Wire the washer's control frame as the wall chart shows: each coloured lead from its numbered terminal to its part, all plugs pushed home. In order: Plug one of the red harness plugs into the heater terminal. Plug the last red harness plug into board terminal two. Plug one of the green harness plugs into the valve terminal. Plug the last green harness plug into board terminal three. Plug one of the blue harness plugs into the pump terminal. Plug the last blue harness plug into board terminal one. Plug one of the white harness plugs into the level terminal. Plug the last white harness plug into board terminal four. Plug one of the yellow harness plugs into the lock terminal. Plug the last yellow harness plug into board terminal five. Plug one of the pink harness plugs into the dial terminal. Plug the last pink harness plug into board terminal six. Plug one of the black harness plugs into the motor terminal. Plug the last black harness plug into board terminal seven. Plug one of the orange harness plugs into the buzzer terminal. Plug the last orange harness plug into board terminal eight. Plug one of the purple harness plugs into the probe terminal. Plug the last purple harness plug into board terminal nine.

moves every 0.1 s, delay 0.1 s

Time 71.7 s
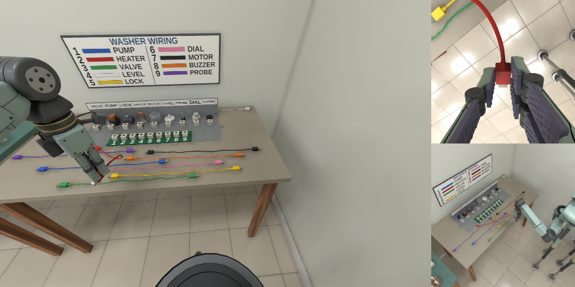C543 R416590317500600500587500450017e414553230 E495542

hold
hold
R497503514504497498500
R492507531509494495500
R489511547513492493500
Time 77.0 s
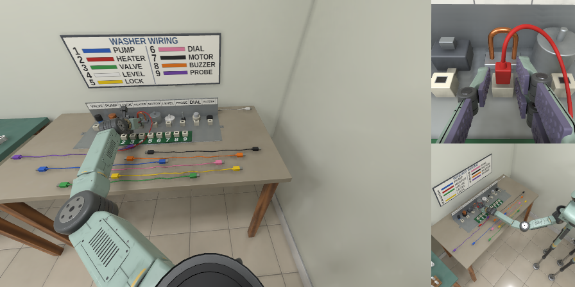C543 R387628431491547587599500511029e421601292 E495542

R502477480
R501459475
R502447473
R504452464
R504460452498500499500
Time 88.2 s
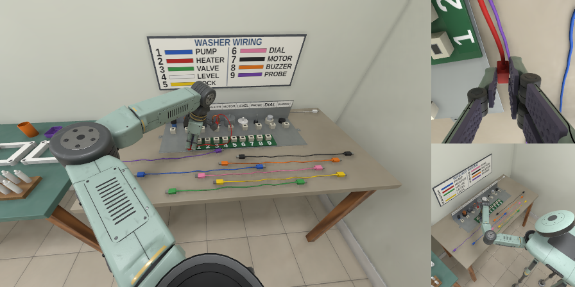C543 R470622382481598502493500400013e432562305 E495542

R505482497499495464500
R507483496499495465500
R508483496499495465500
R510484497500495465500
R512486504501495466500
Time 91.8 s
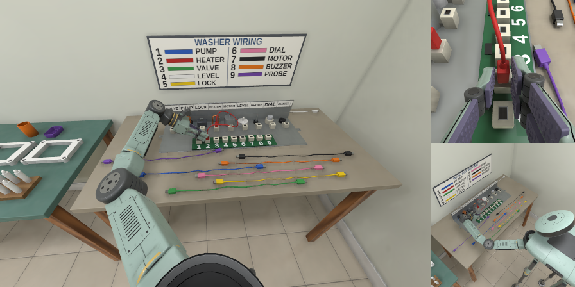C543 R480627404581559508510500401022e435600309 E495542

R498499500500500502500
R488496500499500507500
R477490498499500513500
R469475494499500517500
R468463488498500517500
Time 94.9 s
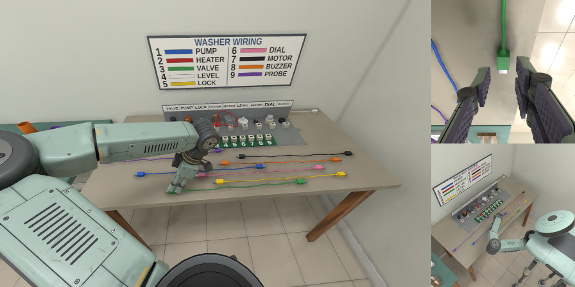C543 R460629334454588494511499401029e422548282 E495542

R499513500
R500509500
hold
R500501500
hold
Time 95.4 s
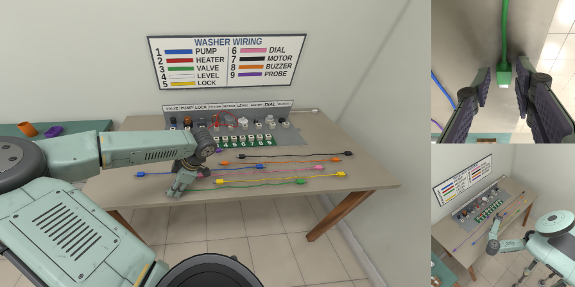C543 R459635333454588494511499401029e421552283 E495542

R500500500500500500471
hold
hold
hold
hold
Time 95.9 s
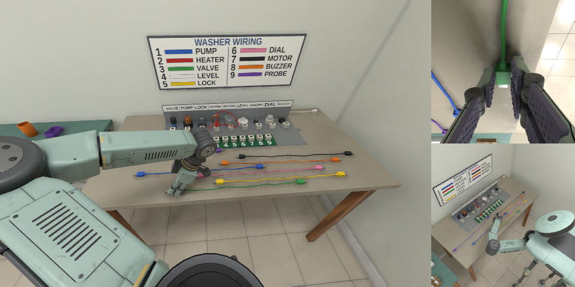C543 R459635333454588494511499401017e421552283 E495542

hold
hold
hold
hold
hold
R499487501500497497500
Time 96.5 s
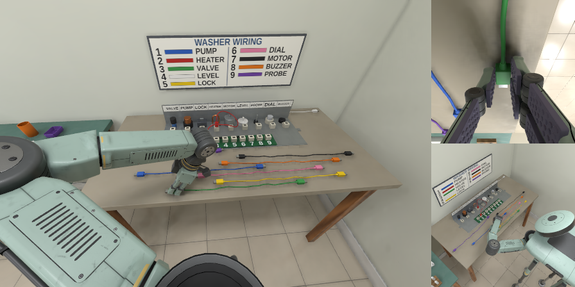C543 R459635333454588494511499401017e421552283 E495542

R499474504501493492500
R497467508503486485500
R496469512505479480500
R495473515507476478500
R495477518509476478500
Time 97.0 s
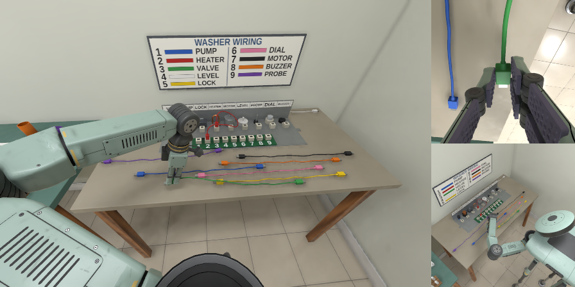C543 R458621337478597492534500406017e417550273 E495542

R494482520511476479500
R492485522513476480500
R491487525516476481500
R491488526517476482500
R490490527518477484500
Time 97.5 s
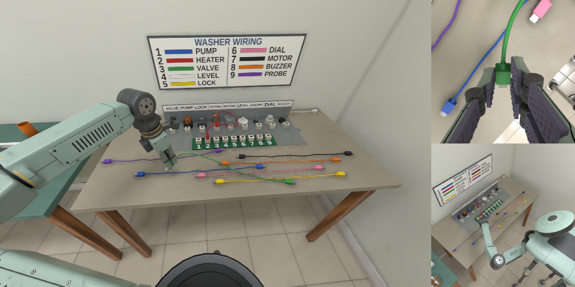C543 R454612349514598515572500430017e411560258 E495542

R489491529520476486500
R489493529521476488500
R488493531522476489500e496525480
R487493536523476491500e497522486
R488494539523477494500e498519495
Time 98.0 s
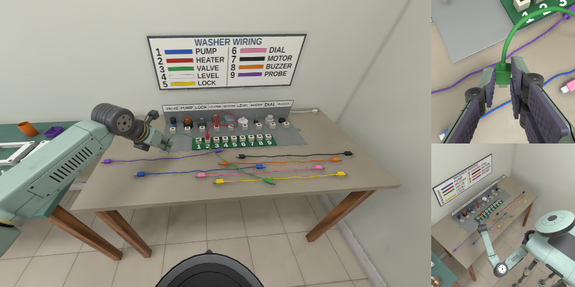C543 R447608365519580557595500468017e408572246 E495542

R488494545522478497500e499516510
R489494551520480498500e500520525
R491496556516485499500e502521538
R492498562513488500500
R494503564509492501500
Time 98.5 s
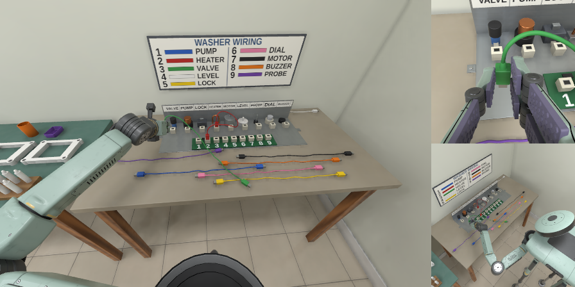C543 R440605391498555584600500503017e408582254 E495542

R496510563506495501500
R497522552503497501500e514516542
R498531539502498501500e513518531
R499531524e510520519
R501528513501500501500e506517509
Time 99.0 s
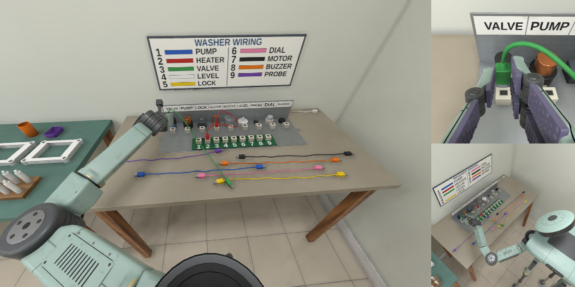C543 R436615418491548587599499510017e413592278 E495542

R501516505e503510504
R502506501
hold
hold
R501504497499499500500
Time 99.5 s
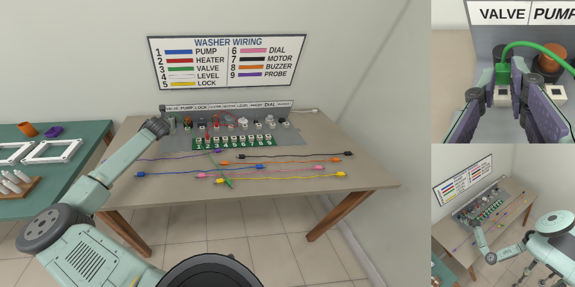C543 R437620420491548588599500510017e415596280 E495542

R501508496
R501510498500499499500
R500509502
R500508505
R501508504
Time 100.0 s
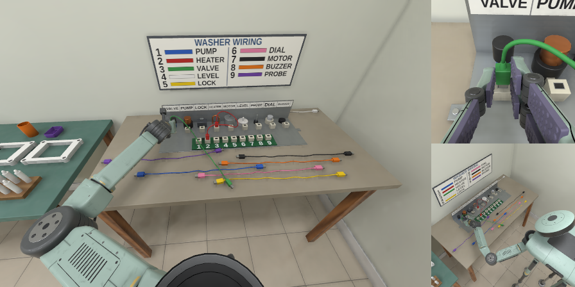C543 R437624420490548587599499512017e415599280 E495542

R500508501
R500510500
R500511500
R501512500498500500500
R501514500497500500500
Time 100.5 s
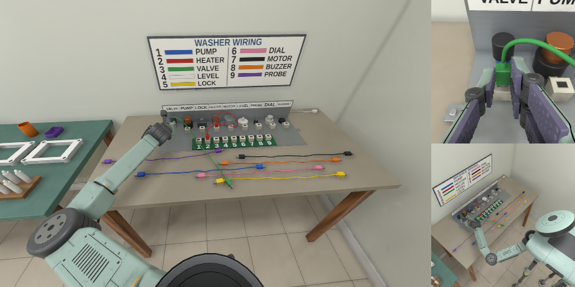C543 R437626420490547588599500511017e416602280 E495542

R501516500496500499500
R500518500495500499500
R500520500
hold
hold
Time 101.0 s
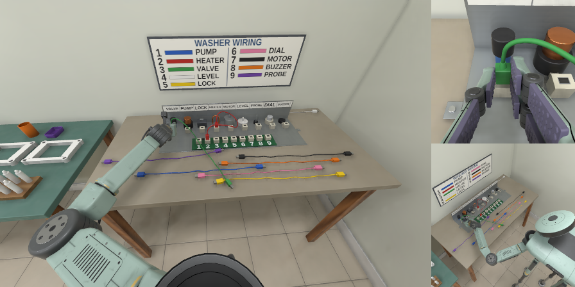C543 R437628420490547588599500511017e416603281 E495542

R501509501497500499500e500494503
R501503501498500500512
R501501501
R501501501499500499500
hold
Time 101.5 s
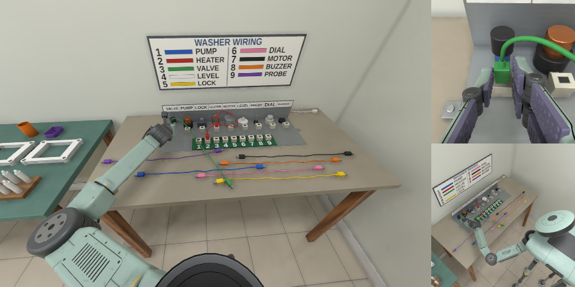C543 R437628420490548587599500511024e416602280 E495542

R499498498
R500489490
R502477480
R502460476
R502449474e488467481
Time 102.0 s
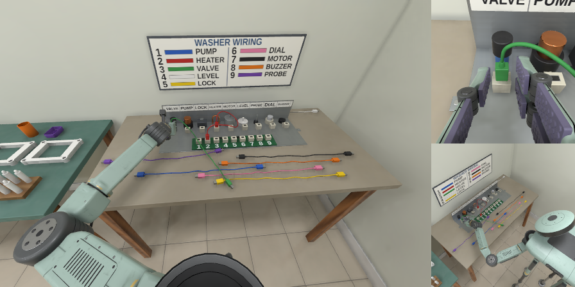C543 R438622414490548587599499512029e414600277 E495542

R503451464499500500500
R504460452497500500500
R505473443495500500500
R507485440492500499500
R511493440485499498500e496465466
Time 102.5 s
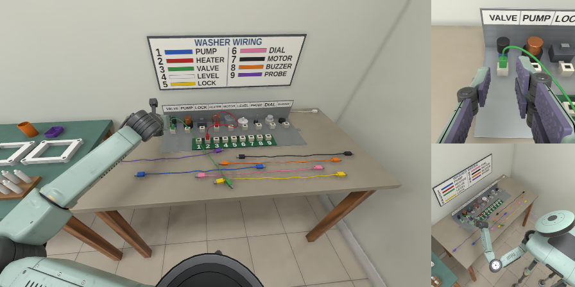C543 R440601391490552585599500512029e408586261 E495542

R517498445478497497500e501454484
R526504457473494496500e506454510
R535509467470492495500
R541511473468490494500
R543511477469489493500
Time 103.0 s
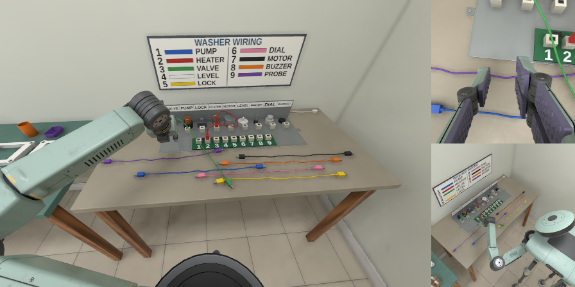C543 R454602367489583554598499522029e410565257 E495542

R544511481470489492500
R546511484470489491500
R549511487470489490500
R550511490472490489500
R550512492473490488500
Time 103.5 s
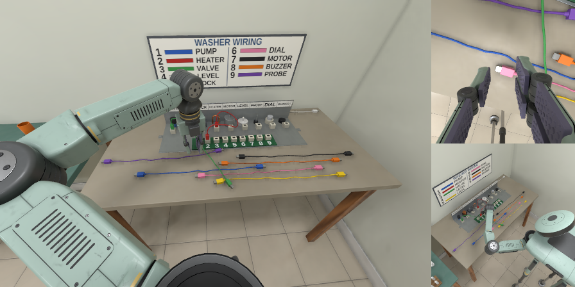C543 R478608359500600502591500542029e420555285 E495542

R549516492474490487500
R543522490478491488500
R535527488482493490500
R525526488488495492500
R514521491494497495500
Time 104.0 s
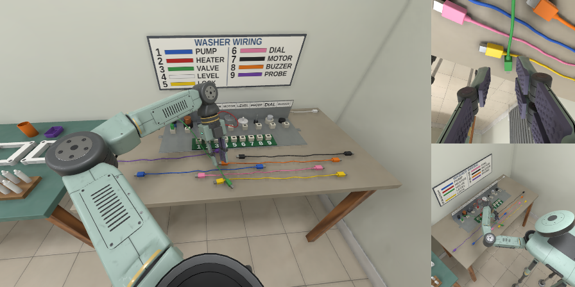C543 R501619354523590464583501555029e430566305 E495542

R506512494
R501504498499499499500
hold
R499500500500500500500
R501501499501500500496
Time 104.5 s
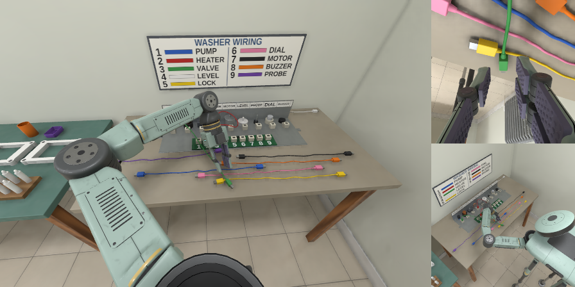C543 R504623352527588461582500557029e430571305 E495542

R504504495500500500500
R507508489499500499500
R508513487498500498500
R508516488
R505517492
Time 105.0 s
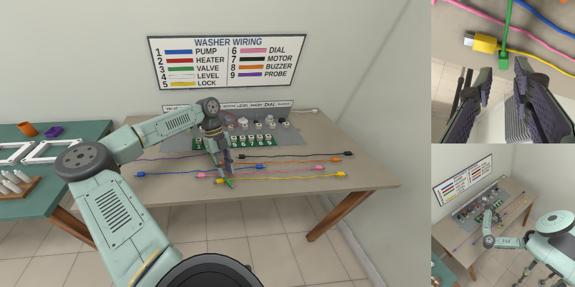C543 R506627348529587460582499557025e429573305 E495542

R503516496e499511500
R501513499
R500509500
R500504500
hold
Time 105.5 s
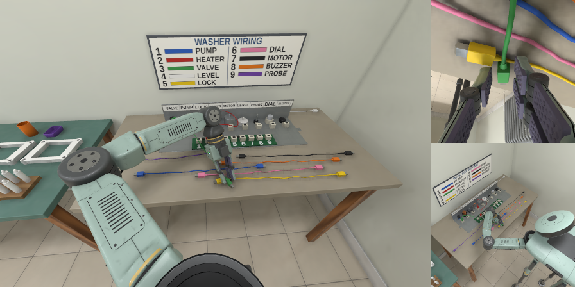C543 R508634346529587460582500557025e429577305 E495542

hold
R500500500500500500475
hold
hold
hold
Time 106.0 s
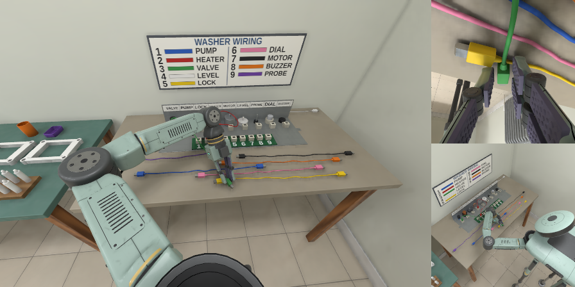C543 R508634346529587460582500557017e429577305 E495542

hold
hold
hold
hold
hold
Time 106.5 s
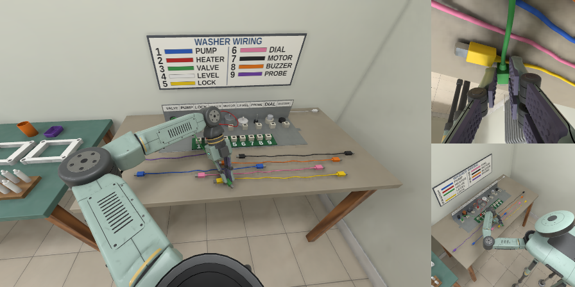C543 R508634346529587460582499557013e429577305 E495542

hold
R500486502501499501500
R501471506503497502500
R502460514508493506500
R503458521513488510500
R503466524516485514500
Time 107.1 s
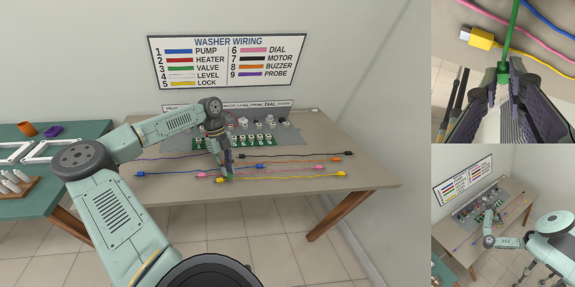C543 R508623349527590466579500562013e429569304 E495542

R503476525518482517500
R503485525518481519500e518467505
R502490524517481521500e521486515
R502493522515481522500e527493522
R501495522514480523500e534495526
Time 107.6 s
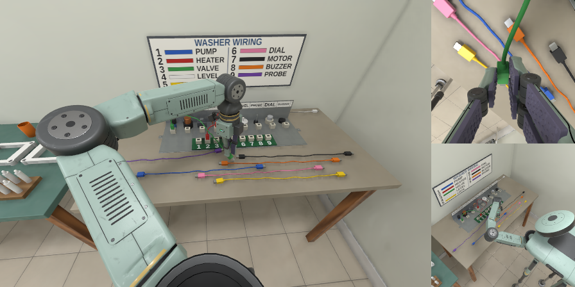C543 R509612362500600500556500583013e438551307 E495542

R501496522512480525500e543489527
R501497521510481525500e551485525
R500497523508481526500e557488525
R499497525506481526500e562493524
R498497530504481526500e567500523
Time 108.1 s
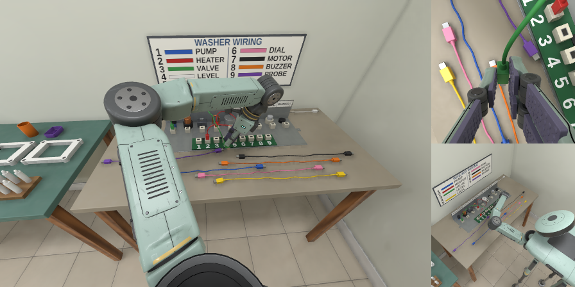C543 R509609374454588510522500598013e461546320 E495542

R496497536503482526500e567513522
R493500544502486521500e564520519
R489505549501490515500e557526514
R486512547500494510500e547532511
R486522540500498506500
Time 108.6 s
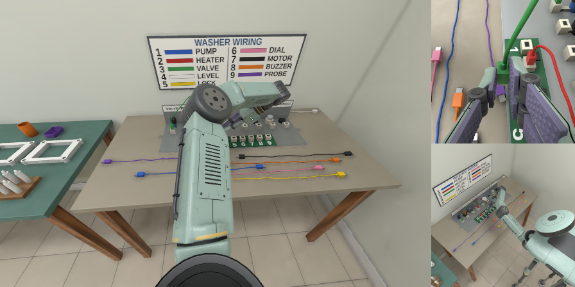C543 R506609394423563494492500600013e494553332 E495542

R488527526
R491525512500501501500
R495516504
R498507501
hold
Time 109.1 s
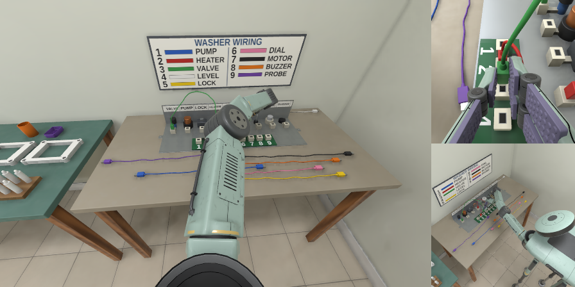C543 R501619406419559493490499600013e504566335 E495542

hold
R502505500497499500500
R503509500494498500500
R502511500
R498509500
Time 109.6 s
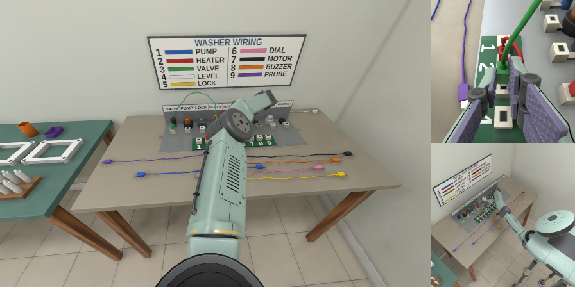C543 R501622406420559489489504599013e507570335 E495542

R497507499
R497508499
R499508500
R500511500
R500513500
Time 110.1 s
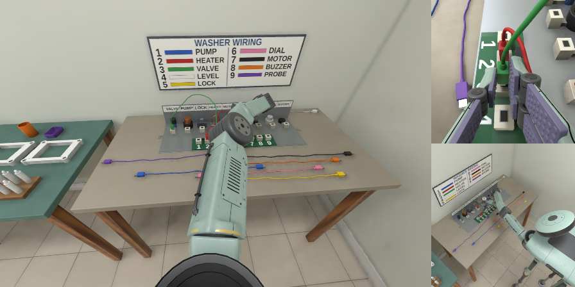C543 R501625406419558489489504599013e507572336 E495542

R500511499499500498500
R500513499
R500515500499500497500
R500517500499500496500
R500519500
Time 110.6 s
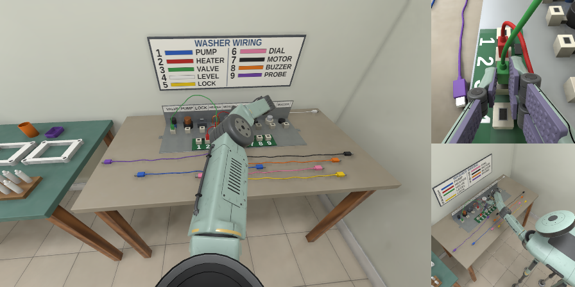C543 R501627407419558489489503599013e508574336 E495542

R499515500
hold
R499515500498500497500
hold
hold
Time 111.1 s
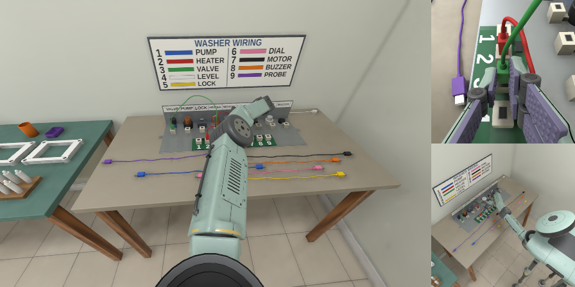C543 R501628407420559489488503599013e508574337 E495542

R499509500498501498500
R499503500498501500512
R499502500
hold
hold
R502498500500500499500
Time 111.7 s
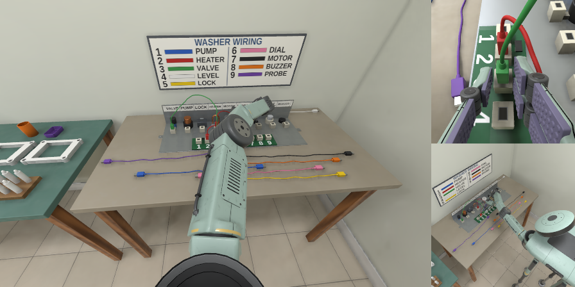C543 R501628406419558489489504599025e507574336 E495542

R512496501500500493500
R523490502500500487500
R531476500500500483500
R533464495500500482500
R524457481500500487500
